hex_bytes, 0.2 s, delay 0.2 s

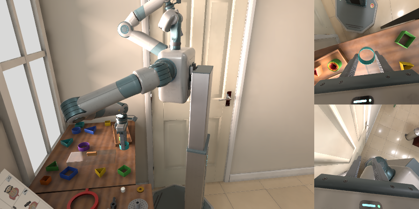R 158 71 1511, 39 91 15, 34 0 -94, 41. L -226 725 1100, 0 100 1, -3 1 -100, 60. Base. Camera 807, -1 38 93, 100 2 0

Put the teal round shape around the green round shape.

7FF7F0803800800800AD176A5E18068008008008B9800800800
